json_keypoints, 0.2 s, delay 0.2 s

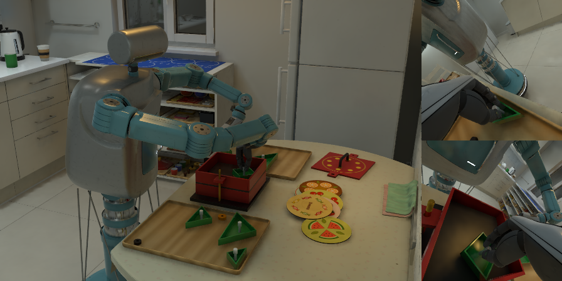R 499 44 871, -1 3 -100, -66 75 3, 4, tips 16 35 124, 24 54 125, 7 56 125. L 379 415 808, 0 0 -100, 63 77 0, 6, tips 15 -35 125, 24 -56 126, 7 -57 126. Base. Camera 661 -1654 1614, -16 92 -35, 99 17 -1
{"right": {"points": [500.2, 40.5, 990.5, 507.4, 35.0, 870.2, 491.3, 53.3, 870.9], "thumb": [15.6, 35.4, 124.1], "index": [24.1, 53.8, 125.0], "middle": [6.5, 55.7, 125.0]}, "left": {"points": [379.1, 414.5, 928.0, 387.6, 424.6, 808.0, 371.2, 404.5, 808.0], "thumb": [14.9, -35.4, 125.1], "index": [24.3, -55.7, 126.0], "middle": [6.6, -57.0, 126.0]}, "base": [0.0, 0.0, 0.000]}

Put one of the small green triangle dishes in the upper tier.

{"right": {"points": [500.0, 40.5, 986.7, 505.8, 36.7, 866.5, 492.6, 51.8, 867.1], "thumb": [17.1, 44.7, 121.0], "index": [22.4, 47.4, 122.4], "middle": [6.1, 51.9, 122.8]}, "left": {"points": [379.1, 414.5, 928.0, 385.7, 422.3, 808.0, 373.1, 406.8, 808.0], "thumb": [15.9, -44.3, 122.1], "index": [23.7, -51.3, 124.4], "middle": [6.6, -55.1, 123.9]}, "base": [0.0, -0.1, 0.000]}
